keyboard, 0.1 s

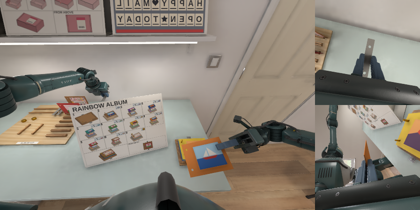R 232 372 208, -96 23 -17, 15 91 38, 4. L -350 391 587, 0 88 48, 100 -1 2, 18. Base. Head 4 39. Camera 557, 0 63 78, 100 0 0

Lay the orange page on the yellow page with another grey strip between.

R> x4 L> x9 B 0 -3 0.0
